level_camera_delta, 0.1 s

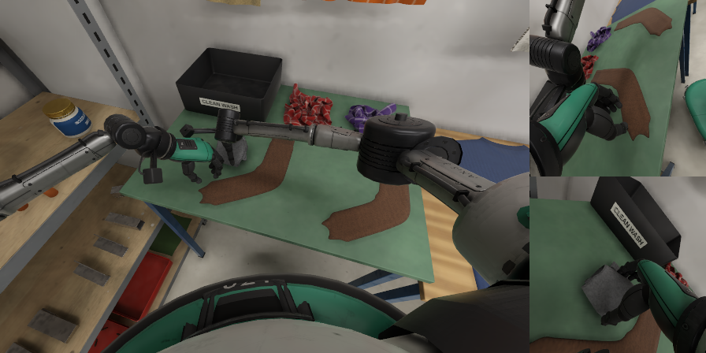R -105 526 470, 1 100 1, -7 -1 100, 90, tips 15 -6 124, 21 99 125, 4 99 125, -12 100 122, -28 100 105. L -154 465 319, -1 100 0, -89 0 -46, 30, tips 15 -25 125, 21 -70 125, 4 -70 125, -13 -69 121, -27 -72 109. Base. Head -9 54. Camera 1424, 0 82 57, 100 0 0

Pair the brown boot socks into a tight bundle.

R503468501500501500499t500500500i500500500m500500500r500500500l500500500 L500500500500500500501t500500500i500500501m500500500r500500500l500500500 B500500500
